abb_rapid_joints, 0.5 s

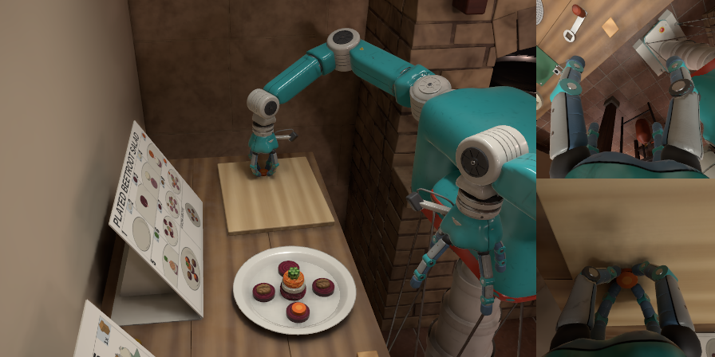R joints 72 89 -86 98 97 -68 -15, 432 -485 29, 0 0 -100, 79 62 0, 26, tips 0 -18 124, 21 0 123, 0 21 123, -19 0 123. L joints 105 87 -65 131 -55 97 -19, 298 274 277, 0 0 -100, 0 -100 0, 126, tips 0 73 123, 73 0 123, 0 -73 123, -73 0 123. Torso joints 376. Base. Camera 730 781 835, -20 -82 -54, -97 24 0
T_ROB_R: MoveAbsJ [71.8,88.6,-85.9,97.9,97.4,-67.9,-15.0], vmax, fine, tool0;
T_ROB_R: g_MoveTo 25.9;
T_ROB_R: Set_thumb [0.0,-18.1,123.6];
T_ROB_R: Set_index [21.0,0.0,123.5];
T_ROB_R: Set_middle [0.0,21.2,123.3];
T_ROB_R: Set_ring [-18.6,0.0,123.4];
T_ROB_L: MoveAbsJ [104.8,87.3,-64.9,131.1,-54.9,97.5,-19.4], vmax, fine, tool0;
T_ROB_L: g_MoveTo 126.1;
T_ROB_L: Set_thumb [0.0,72.7,123.1];
T_ROB_L: Set_index [72.8,0.0,123.1];
T_ROB_L: Set_middle [0.0,-72.8,123.1];
T_ROB_L: Set_ring [-72.8,0.0,123.1];
Set_torso [376.4];
Set_base [0.0,0.0,0.0];

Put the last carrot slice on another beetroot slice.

T_ROB_R: MoveAbsJ [73.8,89.0,-84.6,100.0,98.0,-71.0,-12.8], vmax, fine, tool0;
T_ROB_R: g_MoveTo 10.0;
T_ROB_R: Set_thumb [0.0,-15.1,121.6];
T_ROB_R: Set_index [15.9,0.0,121.5];
T_ROB_R: Set_middle [0.0,16.2,121.3];
T_ROB_R: Set_ring [-13.6,0.0,121.4];
T_ROB_L: MoveAbsJ [104.8,87.3,-64.9,131.0,-54.9,97.5,-19.4], vmax, fine, tool0;
Set_base [-0.2,0.0,0.0];
